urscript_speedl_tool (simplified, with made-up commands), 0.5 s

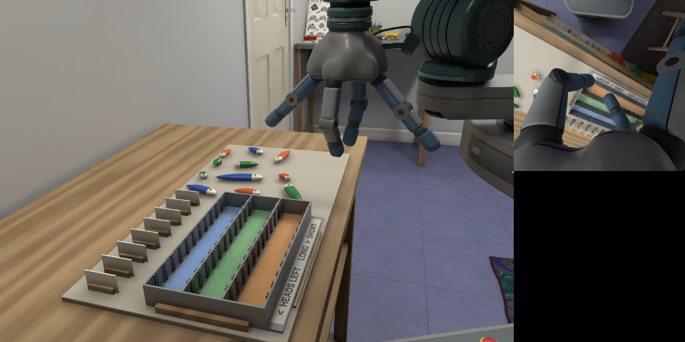R 123 215 608, 0 100 0, -54 0 -84, 29, tips 0 -24 158, 124 0 138, 0 24 158, -124 0 138. Base. Camera 370, -1 39 92, 100 4 0

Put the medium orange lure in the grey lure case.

speedl(in_tool([-0.002, -0.001, 0.001, 0.00, 0.00, 0.00]), a=5)
rq_move(209)
set_thumb([0.000, 0.000, 0.000])
set_index([0.000, 0.000, 0.000])
set_middle([0.000, 0.000, 0.000])
set_ring([0.000, 0.000, 0.000])
set_base([0.088, -0.009, -0.445])
